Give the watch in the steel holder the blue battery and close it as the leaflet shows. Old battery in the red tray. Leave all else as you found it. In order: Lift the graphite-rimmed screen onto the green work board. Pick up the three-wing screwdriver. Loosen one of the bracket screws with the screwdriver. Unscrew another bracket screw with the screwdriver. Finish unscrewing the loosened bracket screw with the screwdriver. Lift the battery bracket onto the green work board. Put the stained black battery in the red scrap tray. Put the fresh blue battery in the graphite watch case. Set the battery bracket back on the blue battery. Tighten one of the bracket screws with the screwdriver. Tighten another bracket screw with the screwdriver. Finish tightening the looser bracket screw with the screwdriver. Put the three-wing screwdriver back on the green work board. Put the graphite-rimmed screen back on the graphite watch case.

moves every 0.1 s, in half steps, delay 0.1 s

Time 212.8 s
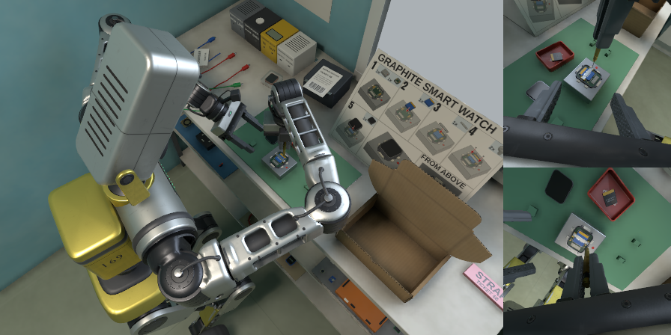C560 R510731398500600500600500497008e526678328 L491735407573561471463500407070e395684465

hold
hold
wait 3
R501504498500544500500e500494500
R501504498500588500500
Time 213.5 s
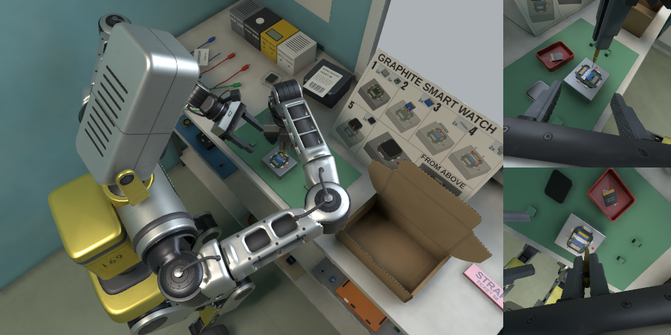C560 R510731398500600500600500497008e526678328 L491735407573561471463500407070e395684465

R501504498500608500500
R501504498500610500500
R501504498500610500500
R499504497500610500500
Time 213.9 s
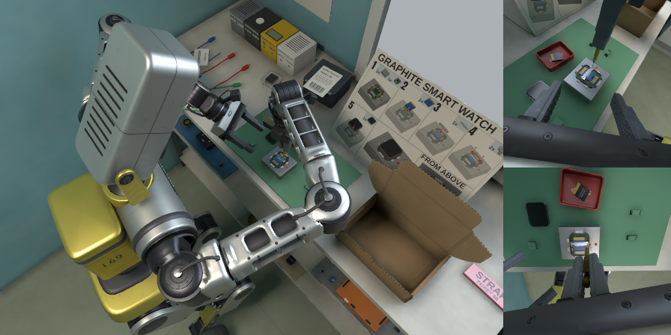C560 R510731398500600500574500433008e526677327 L491735407573561471463500407070e395684465

R501504498499610502500e499488497
R501504498499610502500
R499504497500610500500
R499504497498610499500
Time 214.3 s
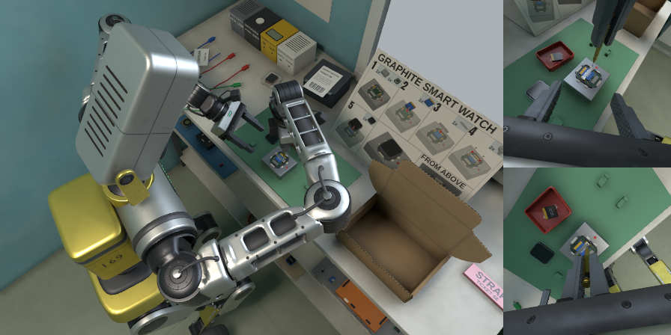C560 R510731397500600500503500400008e526675327 L491735407573561471463500407070e395684465

R499504497500610500500
R497502496500610500500
R497502496500610500500
R500502500499610502500
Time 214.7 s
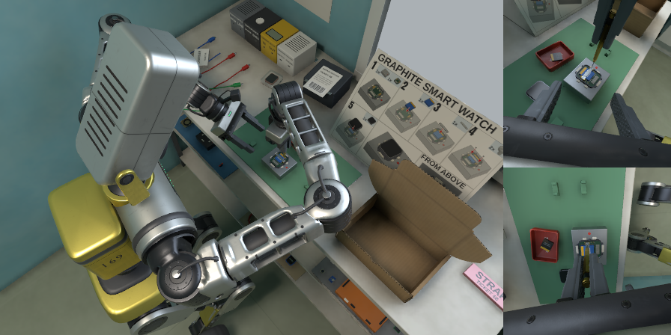C560 R510731397500600500430500429008e526673326 L491735407573561471463500407070e395684465

R500502500499608502500
R497502501498608499500
R497502501498608499500
R498502499500608500500e496480500
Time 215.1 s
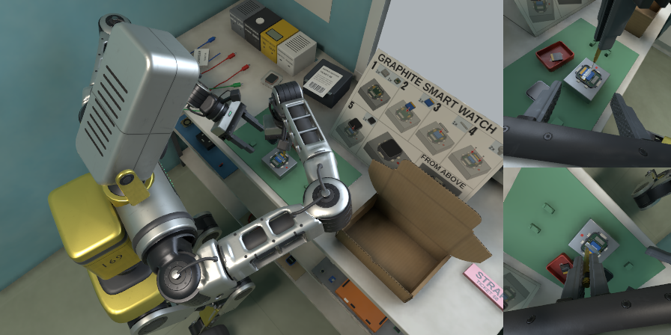C560 R509731397500600500400500501008e526672327 L491735407573561471463500407070e395684465

R499502502500610500500
R500502500500610500500
R499502502500608500500
R499502502500608500500
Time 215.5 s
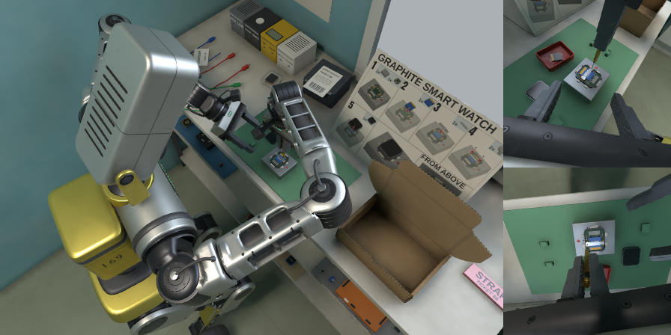C560 R509731397500600500432500573008e525668327 L491735407573561471463500407070e395684465

R500502500500608500500
R500502500500610500500
R499502502498610499500
R501502503497608501500
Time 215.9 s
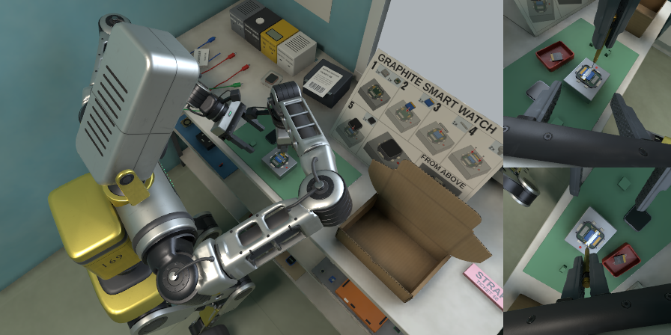C560 R509731397500600501505499600008e524666327 L491735407573561471463500407070e395684465

R502502501500608500500
R502500501500602500500
R500496500500564500500
R500492500500516500500
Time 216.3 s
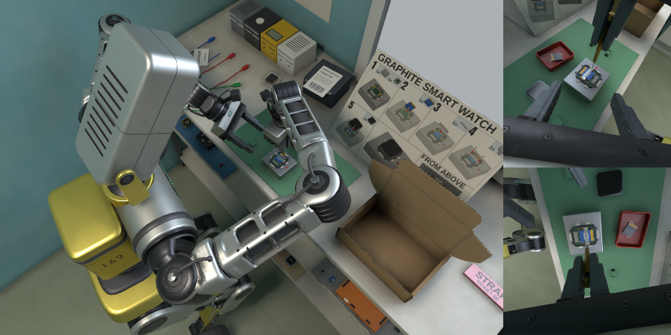C560 R509731398500600500574500567008e522663328 L491735407573561471463500407070e395684465

R500492500500460500500
R500496500500416500500
R500500500500396500500
R498500499500394500500
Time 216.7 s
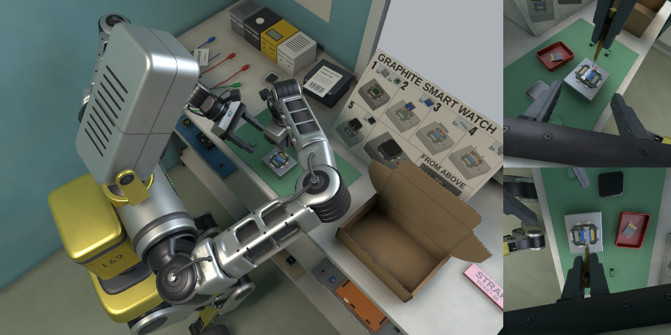C560 R509730398500600500558500581008e523663328 L491735407573561471463500407070e395684465

R498500499500394500500
R501500498500394500500
R501502498500392500500
R501500498500392500500e504508497
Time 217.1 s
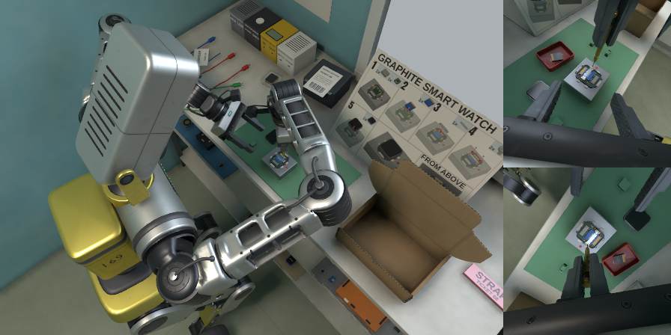C560 R509730397500600500484500599008e524667327 L491735407573561471463500407070e395684465

R501500498500394500500
R500500500500394500500
R500500500500392500500
R501500498500392500500
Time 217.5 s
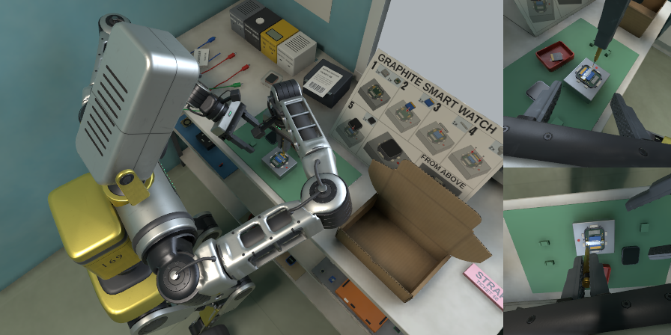C560 R509730397500600500418500558008e525669327 L491735407573561471463500407070e395684465

R502500496502394501500
R503500499500394500500
R502500501500392500500
R499500502500392500500
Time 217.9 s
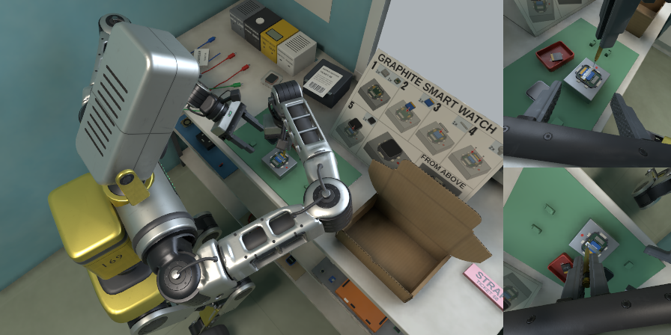C560 R510730397500600500401500483008e526672326 L491735407573561471463500407070e395684465

R502500501500394500500
R502500501500394500500
R502500501500392500500e500502500
R501500503500392500500
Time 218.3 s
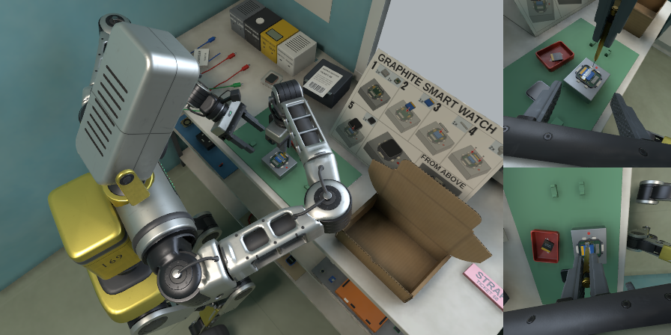C560 R510730397500600500443500418008e526674326 L491735407573561471463500407070e395684465

R501500503500392500500
R499500502500394500500
R500500500500394500500
R500500500500392500500
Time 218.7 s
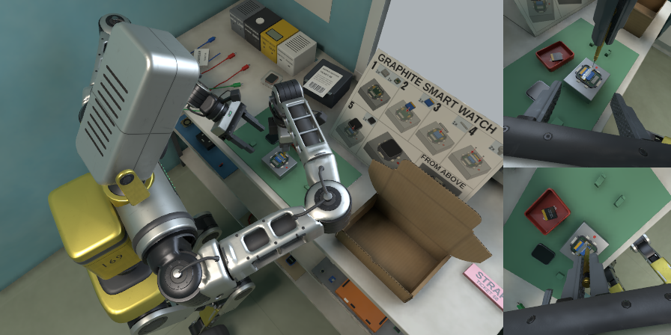C560 R510730397500600500519500402008e526675327 L491735407573561471463500407070e395684465

R499500502500392500500
R499500502500394500500
R499500502500394500500
R500500500500400500500
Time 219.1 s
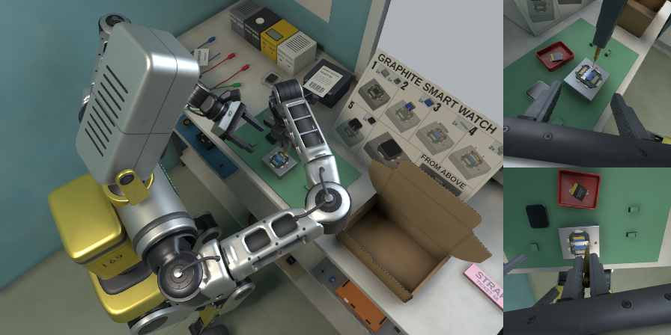C560 R510730397500600500583500444008e526677327 L491735407573561471463500407070e395684465

R500500500500436500500
R500500500500476500500
hold
hold
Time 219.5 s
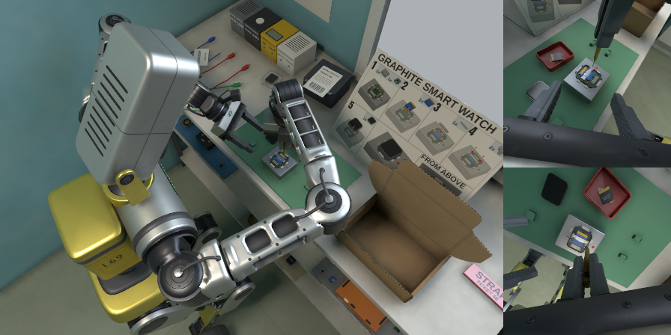C560 R510730398500600500599500489008e526678327 L491735407573561471463500407070e395684465

R499500502
R499502502
R499506502
R500508500
hold
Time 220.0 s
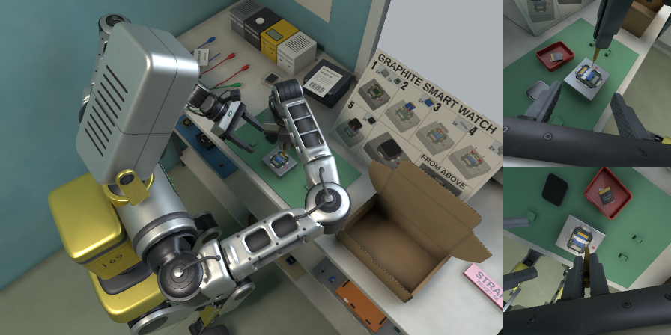C560 R510731398500600500599500489008e526679328 L491735407573561471463500407070e395684465

hold
hold
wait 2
R500502500500542500500
R500502500498586499500
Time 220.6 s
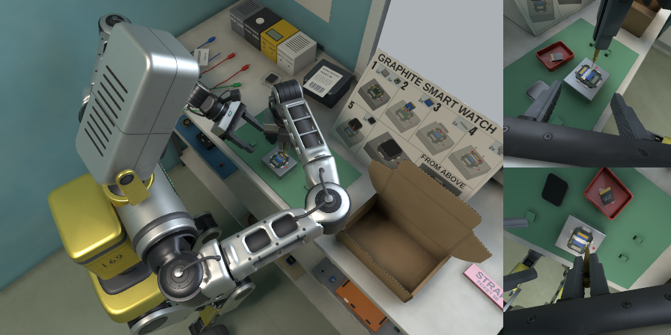C560 R510731398500600500599501486008e526679327 L491735407573561471463500407070e395684465

R501502498500604500500e499488502
R501502498500606500500
R501502498500606500500
R501502498500606500500
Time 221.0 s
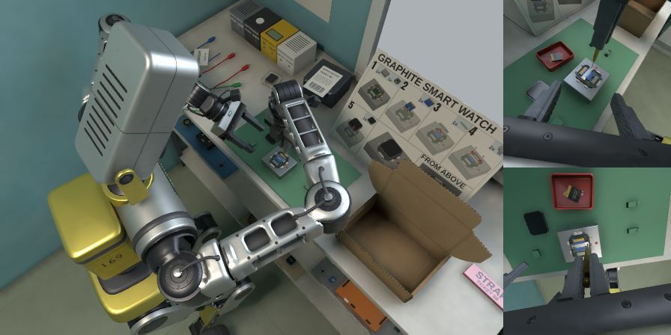C560 R510731398500600500562500421008e526677327 L491735407573561471463500407070e395684465

R500502500500606500500
R500502500500606500500
R498502499500606500500
R499502497502606501500
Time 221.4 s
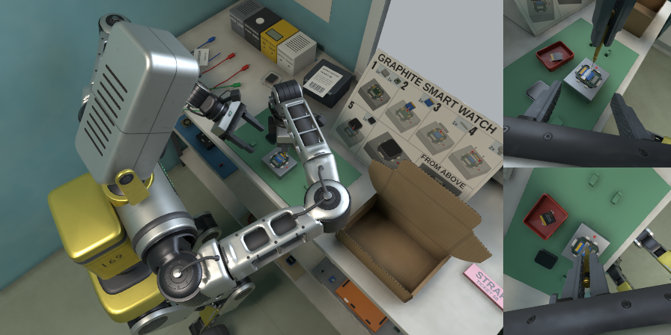C560 R510731397500600500488500401008e526676327 L491735407573561471463500407070e395684465

R499502497502606501500
R500502500499606502500e497490501
R500502500499606502500
R498502499500606500500
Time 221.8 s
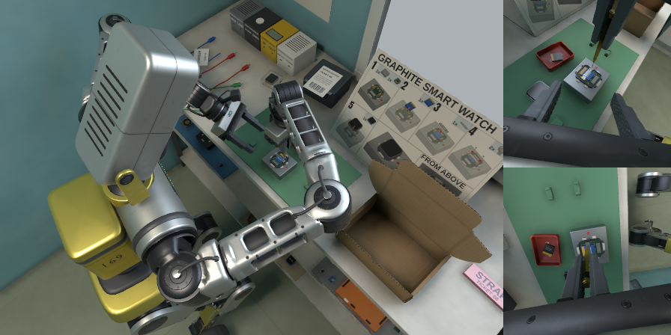C560 R510731397500600500422500438008e526674327 L491735407573561471463500407070e395684465

R498502499500606500500
R498502499500606500500
R497502501498606499500
R497502501498606499500
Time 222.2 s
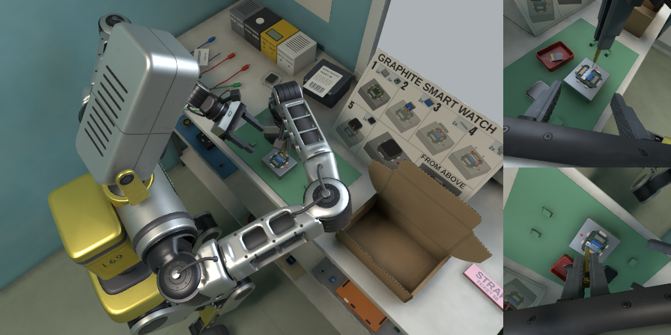C560 R510731397500600500401500511008e526673326 L491735407573561471463500407070e395684465

R497502501500606500500e495486504
R499502502500606500500
R499502502500606500500
R499502502500606500500
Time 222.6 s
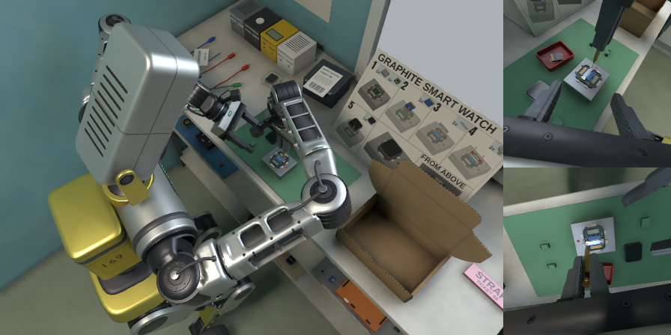C560 R509731397500600500438500578008e525670327 L491735407573561471463500407070e395684465

R498502499502604501500
R498500499502598501500
R499496502500562500500
R502492501499524502500
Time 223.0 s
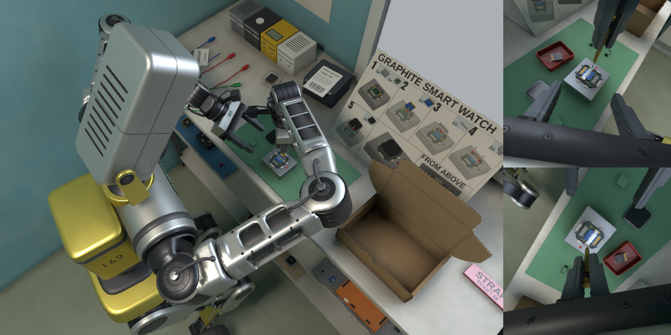C560 R509731397500600500505500600008e524668327 L491735407573561471463500407070e395684465

hold
R500496500500500500500
hold
hold
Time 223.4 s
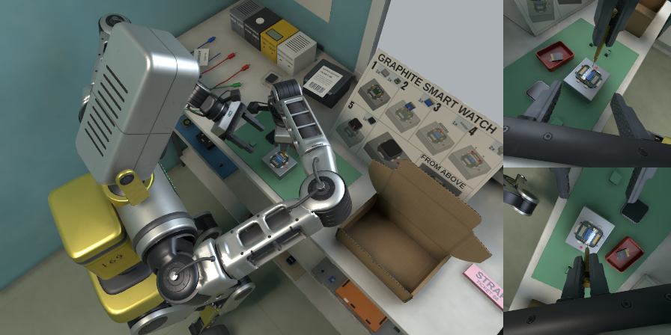C560 R509730397500600500509500600008e524667327 L491735407573561471463500407070e395684465

hold
R500500500500458500500
R501500498500416500500e502506501
R501502498500400500500
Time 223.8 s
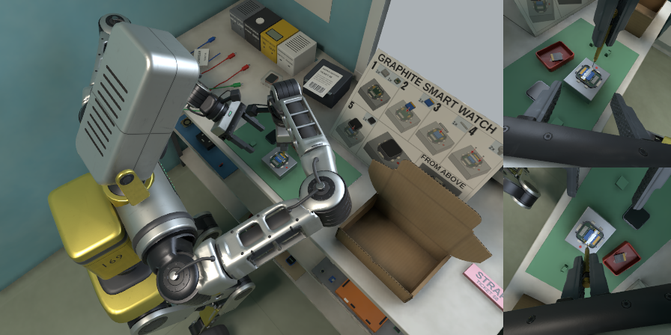C560 R509730397500600500488500599008e524667327 L491735407573561471463500407070e395684465

R500500500500400500500
R500500500500400500500
R503500499500398500500
R504500497502398501500
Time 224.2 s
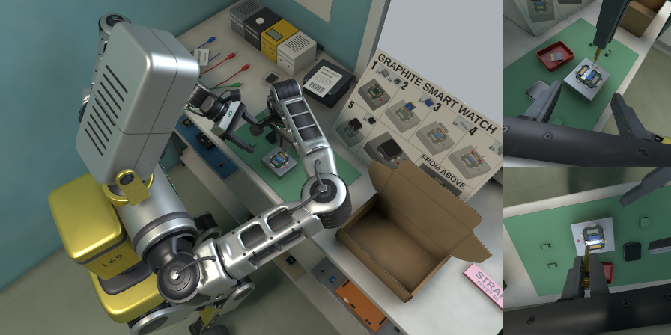C560 R509730397500600500424500565008e525669327 L491735407573561471463500407070e395684465

R500500500502406501500
R490500511500440500500
R479500523
R476500528
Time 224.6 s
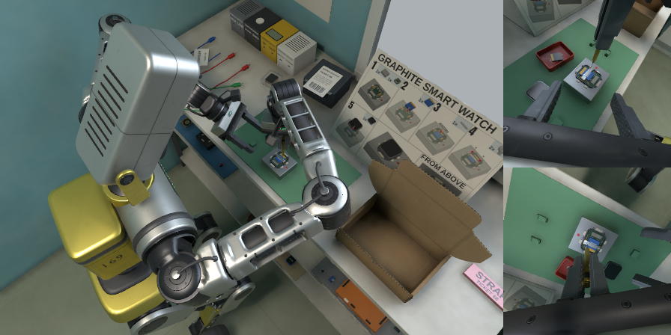C560 R508730399500600500401500516008e525672327 L491735407573561471463500407070e395684465

R477500527500500500500
R487500516
R495500506
hold
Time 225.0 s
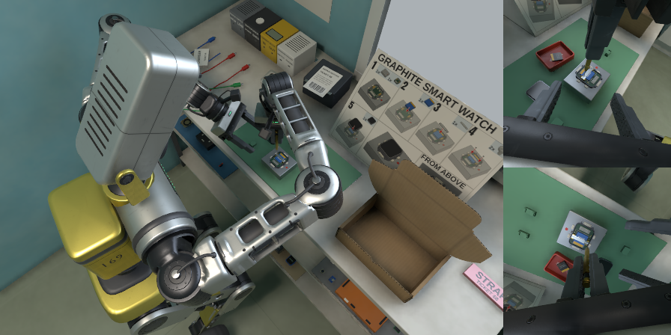C560 R504730403500600500401500516008e522672333 L491735407573561471463500407070e395684465

R500500500
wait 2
R501500498
R501502498
R501506498
R500510500
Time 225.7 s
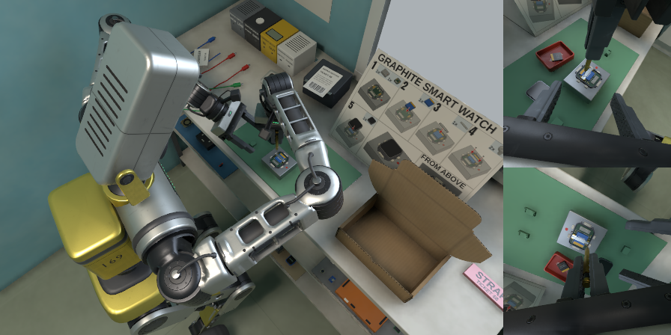C560 R504730403500600500401500516008e522672333 L491735407573561471463500407070e395684465

hold
R500504500
hold
hold
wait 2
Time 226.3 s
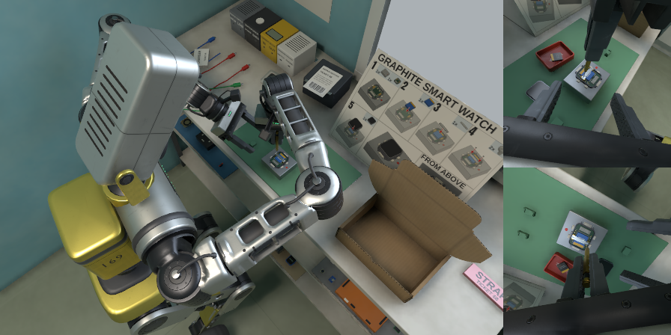C560 R504731403500600500401500516008e523672333 L491735407573561471463500407070e395684465

R500504500500540500500
R500504500500580500500
R498504499500598500500e497488501
R498504499500600500500
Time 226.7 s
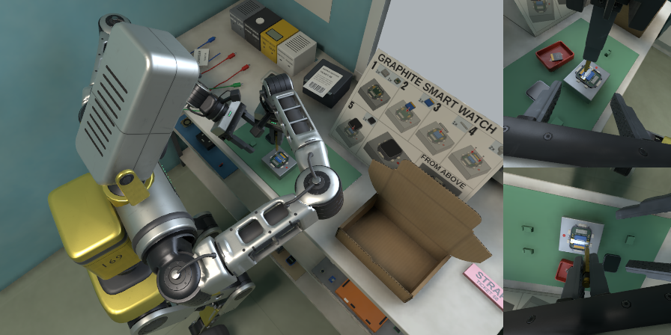C560 R504731403500600500414500551008e522672333 L491735407573561471463500407070e395684465

R498504499500600500500
R499504502498598499500
R502504501497598501500
R500504500500600500500
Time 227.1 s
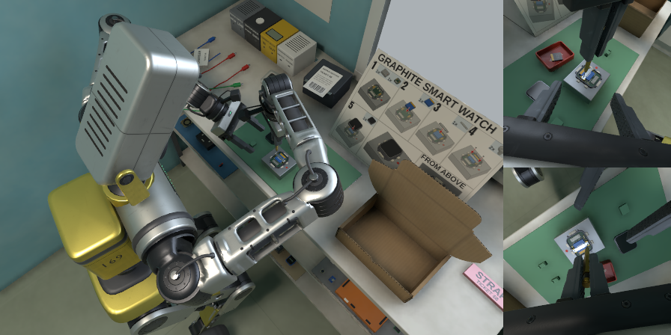C560 R504731403500600500469500595008e522669333 L491735407573561471463500407070e395684465

R500504500500600500500
R500504500500600500500e494480499
R500504500500600500500
R501504498500592500500
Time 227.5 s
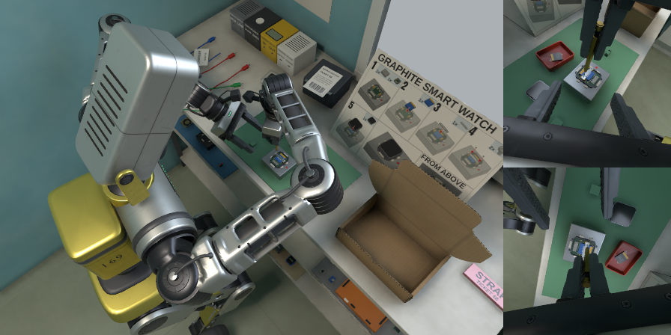C560 R504731403500600501540499591008e521666333 L491735407573561471463500407070e395684465

R501498498499558502500
R500494500497522501500
hold
R499496502
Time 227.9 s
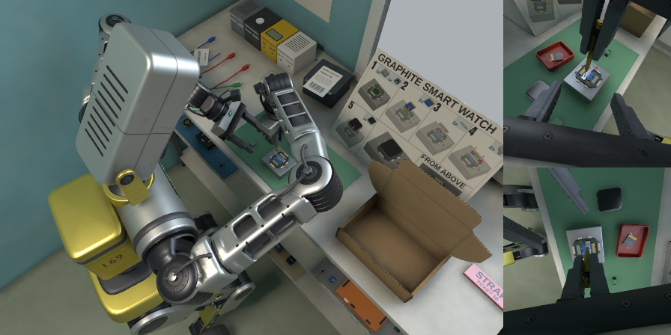C560 R504730403500600500569501572008e520664333 L491735407573561471463500407070e395684465

hold
hold
hold
R500492500
R500482500
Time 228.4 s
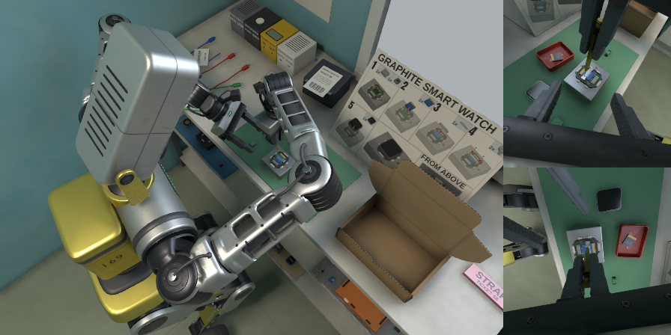C560 R504730403500600500569501572008e520664334 L491735407573561471463500407070e395684465

R500470500
R501464494503502504500
R506470480505502516500
R512482468509502530500 L502498496500500500494
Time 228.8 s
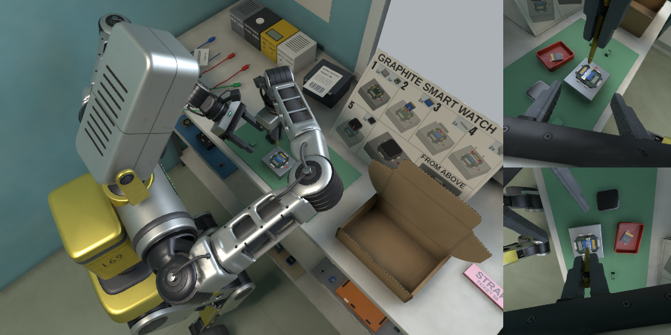C560 R504724402498600501570501572008e520661332 L491735407573561471463500407070e395684465

R514494460511504535500 L506492488
R512498459510504537500 L515484476500498500482
R512500459510504537500 L523474460500496500500
R514500460510504537500 L533464445500494500485
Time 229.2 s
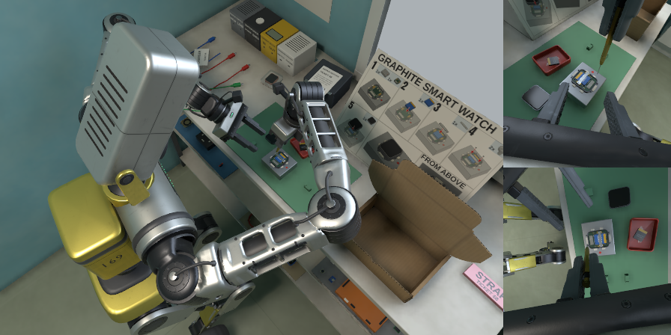C560 R507722394472596509570514570008e528666319 L493733403574561472464500407051e398684465

R515498458512504538500 L538456436500494500500e595482491
R515498458512502538500 L539454433500494500489e600472484
R513498462510502532500 L538460439500494500500
R510498472507502526500 L535470450500494500500
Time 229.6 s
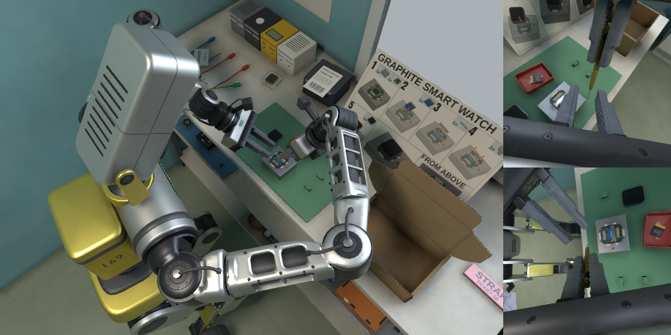C560 R510722385448584518566526571008e533676305 L501724390575561475468500405025e417680463

R505498482503502515500 L533492467
L532512481
L529520488
L522518491
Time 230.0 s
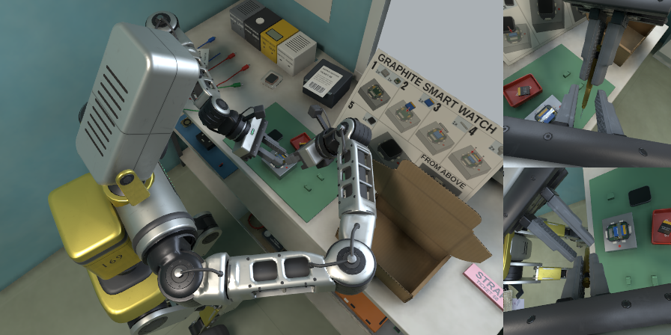C560 R511721382441578521564530571008e533680299 L508723383575562476470500405025e430679458

L513512496
hold
hold
hold
L500498500500500500475
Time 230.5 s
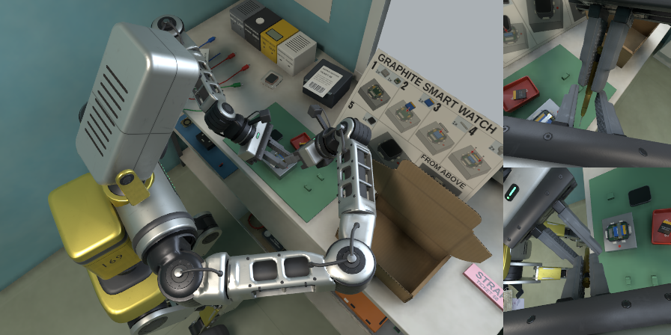C560 R511721382441578520564530570008e533680299 L511725382575561476470500405025e434681457

hold
hold
L500500500
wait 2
R500500500500500500518
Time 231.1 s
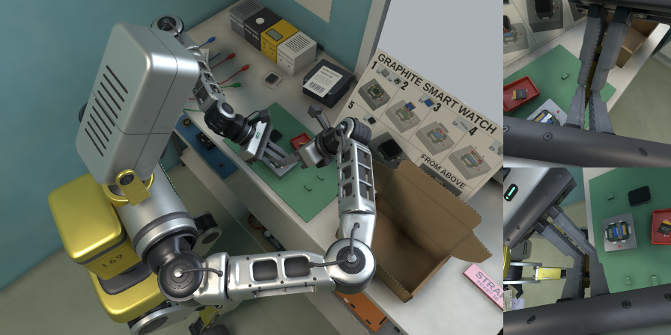C560 R511721382441578520564530570008e533680299 L511725382575561476470500405008e434681457

hold
hold
hold
R505494498
R513482496
